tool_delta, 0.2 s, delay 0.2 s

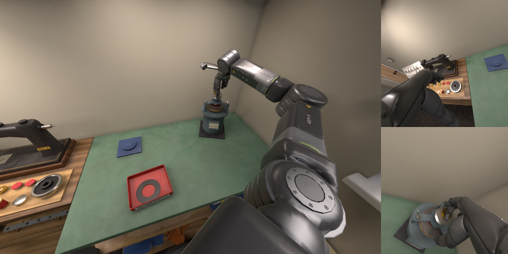R 153 343 699, 0 100 0, 9 0 100, 53, tips 15 9 124, 25 93 125, 9 61 119, -10 41 66, -21 39 60. L -477 232 199, 0 100 0, 69 0 -72, 96, tips 15 12 123, 21 -106 124, 4 -106 125, -13 -107 122, -28 -104 102. Base. Head -44 40. Camera 650, 1 65 76, 100 -1 0

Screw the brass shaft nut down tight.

R496529503500500501522t500500500i498487501m503556502r500500500l500500500 L503501499500500500500 B499500498
